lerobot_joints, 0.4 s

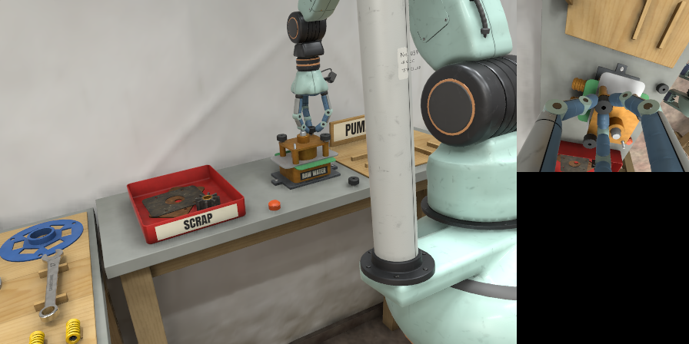R joints 0 20 106 0 47 -166, 455 -2 113, -1 0 -100, -97 24 1, 19, tips 0 -16 146, 16 9 146, -16 10 146. Torso joints 280. Base. Camera -411 515 408, 86 -35 -38, -41 -91 -9
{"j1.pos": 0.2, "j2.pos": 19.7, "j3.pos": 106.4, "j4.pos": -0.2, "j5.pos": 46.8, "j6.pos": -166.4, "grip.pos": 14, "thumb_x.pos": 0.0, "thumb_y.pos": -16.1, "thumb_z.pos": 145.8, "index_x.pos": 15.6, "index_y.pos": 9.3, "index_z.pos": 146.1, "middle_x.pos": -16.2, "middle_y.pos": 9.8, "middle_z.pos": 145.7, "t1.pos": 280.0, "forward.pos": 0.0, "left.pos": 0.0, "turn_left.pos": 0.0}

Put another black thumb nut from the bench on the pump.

{"j1.pos": 0.2, "j2.pos": 19.8, "j3.pos": 106.5, "j4.pos": -0.1, "j5.pos": 46.5, "j6.pos": -160.5, "grip.pos": 3, "thumb_x.pos": 0.0, "thumb_y.pos": 1.0, "thumb_z.pos": 136.6, "index_x.pos": -6.5, "index_y.pos": -3.6, "index_z.pos": 132.0, "middle_x.pos": 6.0, "middle_y.pos": -3.1, "middle_z.pos": 131.6, "t1.pos": 279.8, "forward.pos": 0.0, "left.pos": -0.1, "turn_left.pos": 0.0}
